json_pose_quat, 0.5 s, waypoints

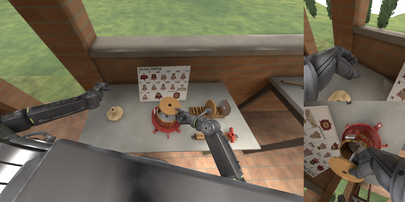R 438 -69 234, 54 84 4, 4 2 -100, 8, tips 13 27 104, 20 47 105, 6 47 105, -9 36 47, -18 35 43. L 496 382 280, 70 -29 -66, -44 -89 -7, 26, tips 13 -20 104, 18 -59 106, 4 -58 105, -10 -59 102, -23 -60 91. Base. Camera 121 16 774, 54 11 -83, 20 -98 0
{"right": {"position": [0.438, -0.069, 0.234], "rotation": [0.689, -0.668, 0.190, -0.210], "gripper": 0.008, "thumb": [0.013, 0.027, 0.104], "index": [0.020, 0.047, 0.105], "middle": [0.006, 0.047, 0.105], "ring": [-0.009, 0.036, 0.047], "little": [-0.018, 0.035, 0.043]}, "left": {"position": [0.496, 0.382, 0.280], "rotation": [0.062, 0.883, -0.221, 0.410], "gripper": 0.026, "thumb": [0.013, -0.020, 0.104], "index": [0.018, -0.059, 0.106], "middle": [0.004, -0.058, 0.105], "ring": [-0.010, -0.059, 0.102], "little": [-0.023, -0.060, 0.091]}, "base": [0.000, 0.000, 0.000]}

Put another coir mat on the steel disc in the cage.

{"right": {"position": [0.438, -0.069, 0.202], "rotation": [0.663, -0.693, 0.196, -0.204], "gripper": 0.000, "thumb": [0.015, 0.046, 0.097], "index": [0.018, 0.037, 0.101], "middle": [0.005, 0.038, 0.101], "ring": [-0.009, 0.035, 0.047]}, "left": {"position": [0.497, 0.382, 0.280]}}
